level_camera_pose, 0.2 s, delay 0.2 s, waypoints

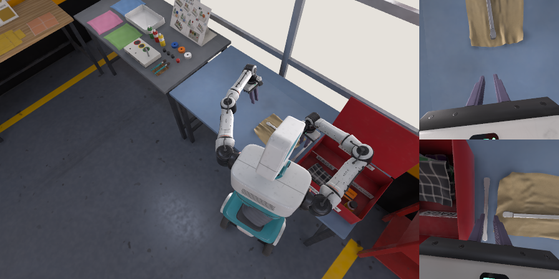R 472 1418 732, 4 100 -5, -60 6 80, 26. L 200 1397 1070, 16 97 -17, -72 0 -69, 25. Base. Camera 1489, -7 87 48, 100 8 0
R618855433504600495440506580026 L550849518516597483428500431025 B500500500

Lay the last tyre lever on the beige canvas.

R620859431505600495432507573026
